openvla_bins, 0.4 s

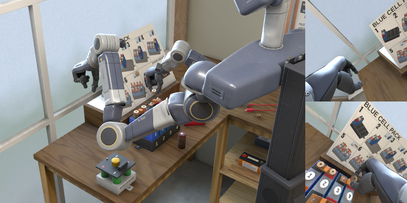R 7 -49 1792, -1 85 52, -78 -33 53, 7, tips 16 31 124, 16 61 126, 7 45 63, -10 43 55, -22 42 51. L -232 -54 1542, -1 85 52, 78 34 -52, 14, tips 15 -26 125, 15 -67 125, 6 -44 74, -10 -40 66, -22 -39 59. Base. Camera 1085, 1 -85 -52

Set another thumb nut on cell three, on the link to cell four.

120 149 127 128 124 125 0 128 128 128 128 128 128 128 128 128 128 128 128 128 128 128 128 128 128 128 128 128 36 128 128 128 128 128 128 128 128 128 128 128 128 128 128 128 128 128 128
